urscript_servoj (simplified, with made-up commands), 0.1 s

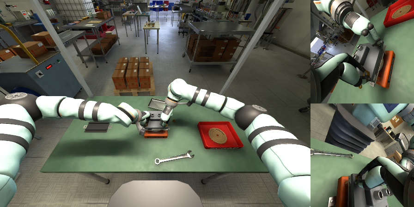R joints 68 35 -62 84 141 -105 -51, 418 -54 120, 0 -1 -100, -78 63 -1, 5, tips 12 26 104, 13 50 104, 6 37 58. L joints 77 51 -84 123 61 -71 90, 421 51 120, -1 0 -100, -85 53 1, 5, tips 13 -27 104, 13 -51 105, 5 -37 57. Torso joints 291. Base. Head 0 42. Camera 118 1 600, 69 0 -73, 0 -100 0
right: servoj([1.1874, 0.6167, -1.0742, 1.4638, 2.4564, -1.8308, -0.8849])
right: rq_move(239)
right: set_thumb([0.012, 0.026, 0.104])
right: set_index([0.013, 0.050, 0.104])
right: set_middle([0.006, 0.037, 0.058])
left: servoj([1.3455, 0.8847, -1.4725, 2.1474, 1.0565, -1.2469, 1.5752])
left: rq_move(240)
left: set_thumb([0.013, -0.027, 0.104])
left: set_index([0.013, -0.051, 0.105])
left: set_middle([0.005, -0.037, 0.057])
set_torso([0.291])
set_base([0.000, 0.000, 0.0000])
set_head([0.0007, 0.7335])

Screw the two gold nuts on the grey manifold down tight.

right: servoj([1.0966, 0.7242, -1.0222, 1.6473, 2.2203, -1.5188, -0.6284])
right: rq_move(255)
right: set_thumb([0.014, 0.040, 0.099])
right: set_index([0.015, 0.039, 0.100])
right: set_middle([0.006, 0.037, 0.056])
left: servoj([1.3815, 0.9505, -1.5150, 2.0722, 1.1811, -0.8633, 0.9492])
left: rq_move(255)
left: set_thumb([0.014, -0.040, 0.099])
left: set_index([0.016, -0.035, 0.100])
left: set_middle([0.005, -0.037, 0.055])
